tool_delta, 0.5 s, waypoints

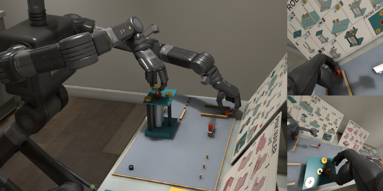R 11 615 1301, 0 100 3, 66 2 -75, 29, tips 15 25 125, 24 69 126, 7 69 125, -9 40 66, -21 39 60. L 292 791 1399, 0 100 0, -97 0 23, 18, tips 15 -28 124, 24 -62 125, 6 -60 125, -10 -41 58, -21 -40 52. Base. Camera 821, -3 45 89, 100 6 0

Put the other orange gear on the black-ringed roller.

R451526480500499459499t500500500i500500500m500500500r500500499l501500499 L536570421500500489485t500490497i499504499m500504498r499499498l500500500 B500500500
